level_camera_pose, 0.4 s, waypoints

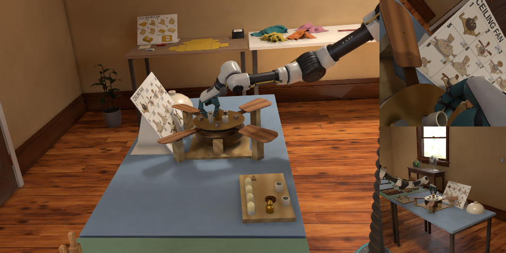R 34 610 1608, 7 97 25, -97 0 25, 18, tips 15 31 124, 24 64 125, 6 63 125, -10 42 56, -22 42 51. Base. Camera 1524, -4 38 92, 100 9 0
R508653652507597525403500525018t500500500i500500500m500500500r500500500l500500500 B500500500

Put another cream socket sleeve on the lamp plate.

R509655652506597524403500524003t501511497i499494498m500495498r499500500
